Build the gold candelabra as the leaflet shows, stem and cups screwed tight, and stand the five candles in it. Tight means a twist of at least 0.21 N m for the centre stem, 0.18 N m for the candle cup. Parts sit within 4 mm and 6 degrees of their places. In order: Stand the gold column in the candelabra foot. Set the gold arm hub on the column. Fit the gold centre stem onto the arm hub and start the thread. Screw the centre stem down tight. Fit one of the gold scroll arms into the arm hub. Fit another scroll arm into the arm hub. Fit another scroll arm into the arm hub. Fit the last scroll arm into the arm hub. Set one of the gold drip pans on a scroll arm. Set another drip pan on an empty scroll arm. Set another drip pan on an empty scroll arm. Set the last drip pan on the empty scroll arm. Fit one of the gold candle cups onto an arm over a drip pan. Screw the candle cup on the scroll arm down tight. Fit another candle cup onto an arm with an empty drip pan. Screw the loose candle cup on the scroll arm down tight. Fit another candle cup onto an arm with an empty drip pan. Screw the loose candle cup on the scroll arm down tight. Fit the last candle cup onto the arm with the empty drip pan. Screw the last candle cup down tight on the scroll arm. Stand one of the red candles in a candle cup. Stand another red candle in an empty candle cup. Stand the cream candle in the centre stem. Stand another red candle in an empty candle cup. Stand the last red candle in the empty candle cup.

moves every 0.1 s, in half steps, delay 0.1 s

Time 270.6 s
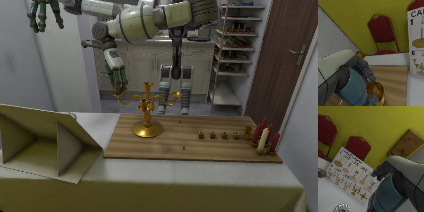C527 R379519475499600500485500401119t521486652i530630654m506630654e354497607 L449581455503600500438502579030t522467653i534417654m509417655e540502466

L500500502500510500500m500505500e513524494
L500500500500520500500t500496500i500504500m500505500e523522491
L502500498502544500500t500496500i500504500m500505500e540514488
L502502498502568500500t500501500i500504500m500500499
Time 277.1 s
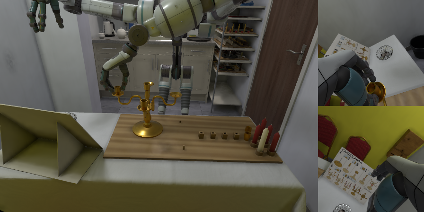C527 R379520475499600500485500401119t521486652i530630654m506630655e354497607 L449582455503600501597496524030t521467653i534417654m509416654e574476466

L500498500496448499500e503522492
L500502500496448499500e509552483
L500500500496442499500e503566480
L500502502496426499500
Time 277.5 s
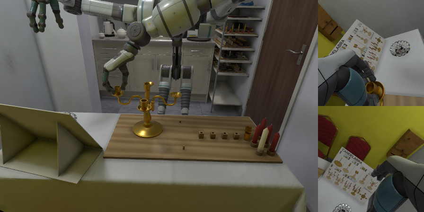C527 R379519475499600500485500401119t521486652i530630654m506630655e354497607 L449582455503600501582497557030t521467653i534417654m509416654e576484464

L498498502494410499500
L495498503494398497500e410498505
L497500504494392497500e391496512
L498500502494390497500
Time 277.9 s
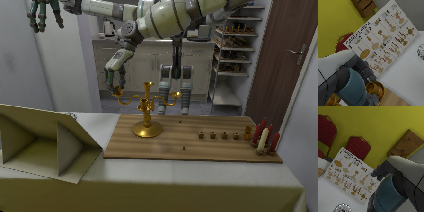C527 R379519475499600500485500401119t521486652i530630654m506630655e354497607 L449582455502600501532498595030t521467653i534417654m509416654e562486464

L498500502494390497500
L498502502495392495500e404588504
L498502502495396495500e417604504
L502504502497424493500
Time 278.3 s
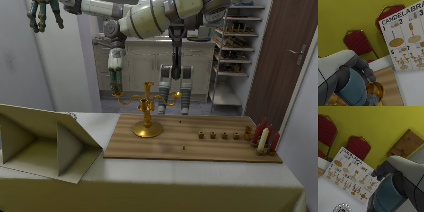C527 R379520475499600500485500401119t521486652i530630654m506630655e354497607 L449582455501600500451500587030t521467653i534417654m509416654e544500465

L500500502499464496500
hold
hold
L502500502500500498500
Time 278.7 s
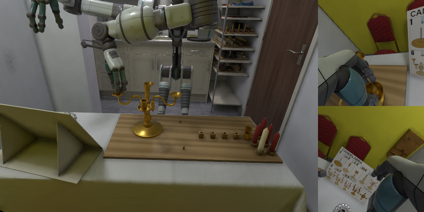C527 R379519475499600500485500401119t521486652i530630654m506630655e354497607 L449582455503600500438502578030t521467653i534417654m509416654e540503466

Lt500498500i500501500m500502500
L500502500500502498500t500496500i500503500m500505500e500516498
L500500500500506500500t500496500e509522495
L500500500500512500500t500496500i500504500m500505500e513522494
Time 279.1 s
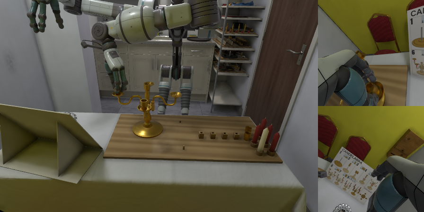C527 R379520475499600500485500401119t521486652i530630654m506630655e354497607 L449582455504600500439502579024t521464653i534419654m509420654e541505466

L500498500500524500500t500497500i500504500m500505500e523520491
L502502500502548500500t500501500m500499500
L502500498504572501500t500499499i499499500m500501499
L502498498504594501500t501488497i499504499m500505498e590492481
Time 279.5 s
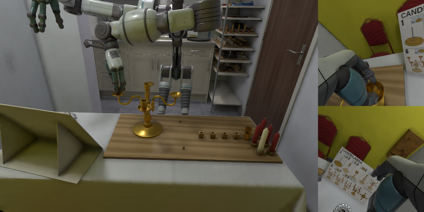C527 R379519475499600500485500401119t521486652i530630654m506630655e354497607 L449582455504600500459501591022t521464653i534422654m509422655e548506463

L502500500504608501500t502477493i498509497m499511496
L502500500506614503500t502472491i498512496m499514494
L502500498506614503500t502474491m499515494e619502489
L502500498506608503500e610504494
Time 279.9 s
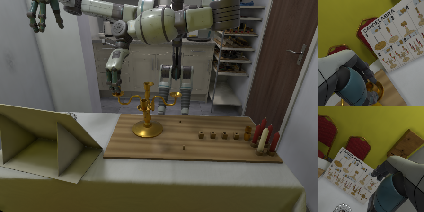C527 R379519475499600500485500401119t521486652i530630654m506630655e354498607 L449582455505600500540498592018t522461653i533423654m508422654e569506460

L501500496506602503500t501475491e589500499
L500500498505592505500
L501500496505580505500
L500500498506574503500
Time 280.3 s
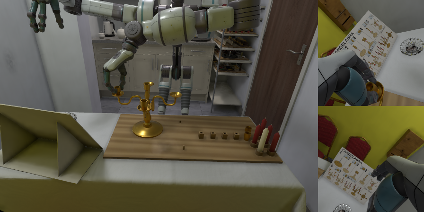C527 R379519475499600500485500401119t521486652i530630654m506630655e354497607 L449582455504600499587497549017t522461653i533423654m508422654e583507460

L499500496506570501500
L496500497506568503500e508524499
L496500497506566503500
L496500497504568501500e488580498
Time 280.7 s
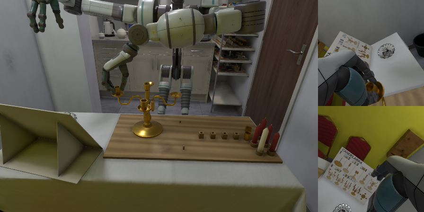C527 R379519475499600500485500401119t521486652i530630654m506630655e354497607 L449582455504600499599496509018t522461653i533424654m508422654e585511460

L496500499504574501500e474606500
L496502499506578501500
L494500499506582499500
L494500499504590499500
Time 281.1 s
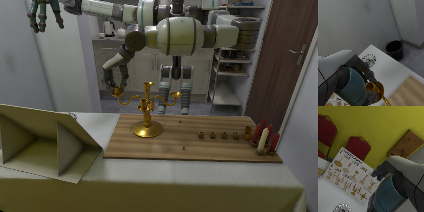C527 R379519475499600500485500401119t521486652i530630654m506630655e354497607 L450582454503600499591497459017t522461653i533423654m508422654e578528460

L494502501504598499500t499475491i499510497e396522507
L494502501505606497500
L493500503505612497500e364490517
L493502503505616497500e361474522
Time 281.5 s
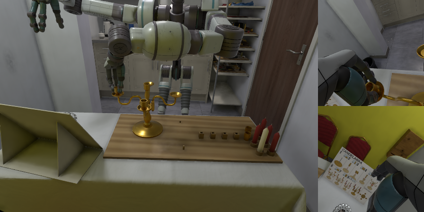C527 R379519475499600500485500401119t521486652i530630654m506630655e354497607 L449582454502600500545499411017t522461653i534424654m508423654e557531462

L493500503505616497500e367450527
L495500503503616496500e376450531
L495500505503610496500
L495500503501590496500e421460527
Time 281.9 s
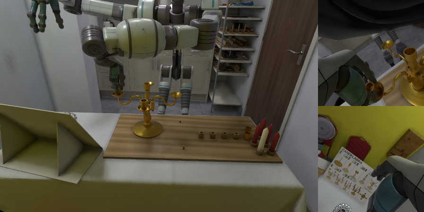C527 R379519475499600500485500401119t521486652i530630654m506630655e354497607 L449582454502600501459501409017t522461653i534424654m508422654e535523468

L495500503501568496500e445444520
L498500502501556496500e459432518
L497500504500552498500e463442515
L497500504500552498500e474452514
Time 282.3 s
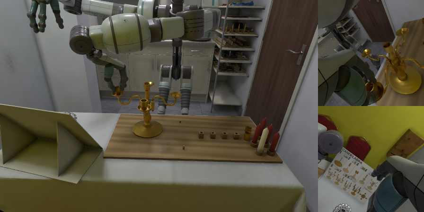C527 R379519475499600500485500401119t521486652i530630654m506630655e354497607 L449582455503600501428503431017t522461653i534424654m508422654e526512471

L498500502500552498500e480460513
L498500502500554498500
L500498502500548500500
L500500502500530500500e500486502
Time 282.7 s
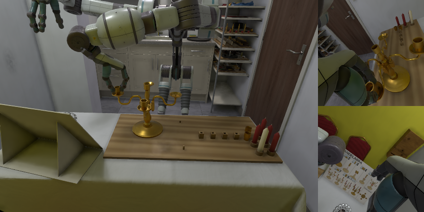C527 R379519475499600500485500401119t521486652i530630654m506630655e354497607 L449582455504600501408504461017t522461653i534424654m508422655e524506473

L500500500500512500500t498475491
Lt498479493i499508497m500512495
Lt497484495i499506498m500510496
hold
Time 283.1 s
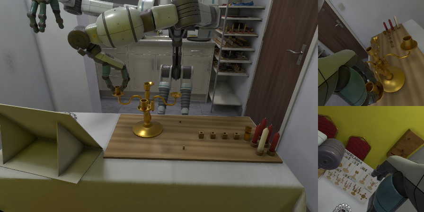C527 R379519475499600500485500401119t521486652i530630654m506630655e354497607 L449582455504600500405503470018t521461653i534424654m509422655e524505473

Lt499492498i499503499m500505498
Lt501500500i500500501m500501500
L498500500500496500500t501500500i500499500m499500500
L498500500500490500500t501500500
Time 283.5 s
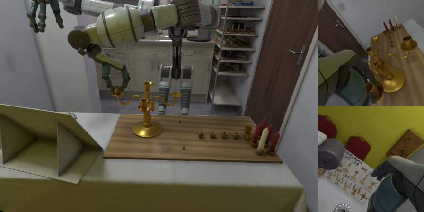C527 R379519475499600500485500401119t521486652i530630654m506630655e354497607 L449582455504600500405503469021t521463653i534423654m508420655e523505473

L500502500498472500500t500500499i500499499m500499499
L500502500498446500500t500501500i500499500
L500502500498418502500t500504500i500497500m501497500e524548485
L500500498498400502500t500503500i500497500m500497500e544560478
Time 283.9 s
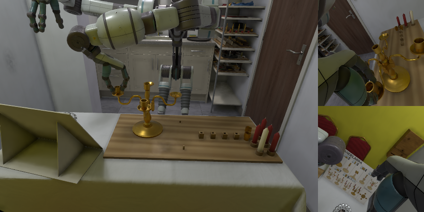C527 R379519475499600500485500401119t521486652i530630654m506630655e354497607 L448582455504600500421503439024t521464653i534420654m509419654e525510471

L500502498498390502500i499498500
L502502498498388502500e580532467
L502500498498388502500t500501500
L502498498498388502500e614506466
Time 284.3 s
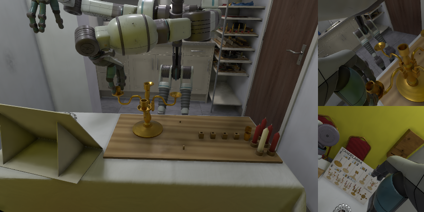C527 R379519475499600500485500401119t521486652i530630654m506630655e354497607 L449582455504600499485500401028t521466653i533418654m508417654e540518466

L502500498497386504500
L502498498497386504500e633490473
L504498499497388506500m501500500
L502496498497392506500i500499500e621460489
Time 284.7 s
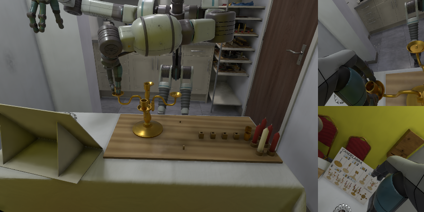C527 R379519475500600500485500401119t521486652i530630654m506630655e354498607 L449582454506600500560496420029t521467653i533418654m509417654e564516460

L502498500497400506500
L502496502495410505500e577430501
L503502505495418503500e554418506
L502500502497430504500e529400512
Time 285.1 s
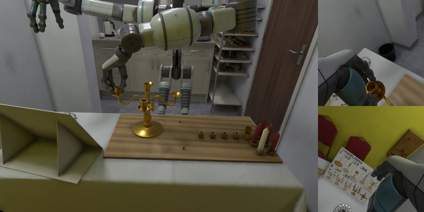C527 R379520475499600500485500401119t521486652i530630654m506630655e354498607 L449582454505600500596495473029t521467653i533417654m509417654e579503460

L502496500497440504500
L502498500495448503500
L502502502496450501500
L502500502496450501500
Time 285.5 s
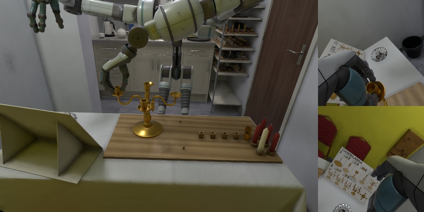C527 R379519475499600500485500401119t521486652i530630654m506630655e354497607 L449582454504600501599496512029t521467653i533417654m509417654e577483464

L502500502496450499500e475436521
L502500502498452500500e491486505
L502502502498452500500e508532489
L502500498496452499500e506548485
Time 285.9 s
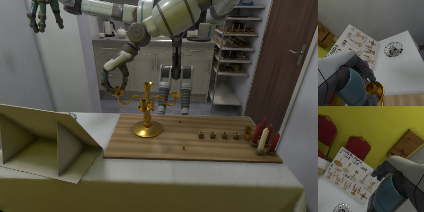C527 R379519475499600500485500401119t521486652i530630654m506630655e354497607 L449582455503600501587497549030t521467653i533417654m509417654e575477466

L500502498496464499500e506542487
L498500500498482500500
hold
hold
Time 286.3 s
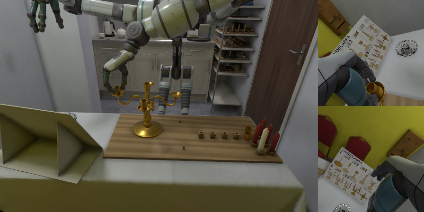C527 R379519475499600500485500401119t521486652i530630654m506630655e354497607 L449582455503600501581497559030t521467653i533417654m509417654e575482464

L502500500
hold
hold
hold
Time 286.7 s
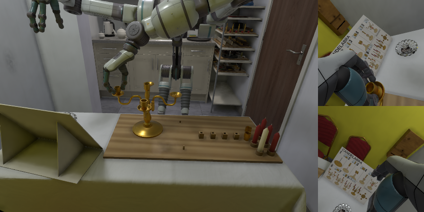C527 R379519475499600500485500401119t521486652i530630654m506630655e354497607 L449582455504600500581497559030t521467653i533417654m509417654e575482464

L502500500
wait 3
L500500498500502500500t500499500m500502500
L500500500500504500500t500496500i500503500m500505500
L500500500500510500500
L500500500500518500500i500503500m500505500
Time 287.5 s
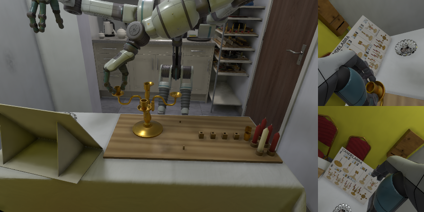C527 R379519475499600500485500401119t521486652i530630654m506630655e354497607 L450582455504600500583497556024t521464653i533419654m509421654e576482464

L500500498502534500500t500497500i500503500m500505500e510496501
L500502498502548500500t500502500i500504500m500505500e508490503
L500500498502556500500t501496499i500501500m500502499
L498500500502554500500t501484496i499506498m499505497
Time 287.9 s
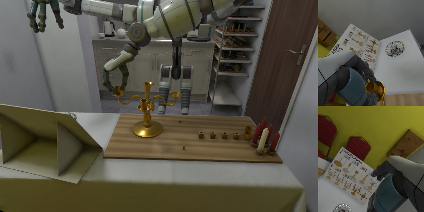C527 R379519475499600500485500401119t521486652i530630654m506630655e354497607 L449582454504600499595496530021t522465653i534421655m509425654e578482464

L498500500504554501500t502474491i498510496m499509495
L498500500504554501500t502474491i498512496
L498500500504552501500t502474491i499513496m500510496
L498500500504552501500e502580488
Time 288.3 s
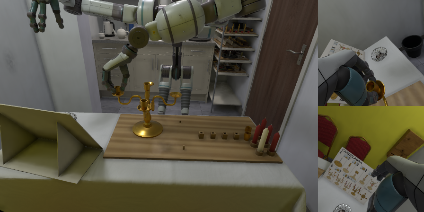C527 R379519475499600500485500401119t521486652i530630654m506630655e354497607 L450582454504600500599496490018t523461652i534421654m509425654e581496461

L498500502504552501500
L498500502502554500500t500475491
L498500502502554498500
L496500499502554498500e460546498
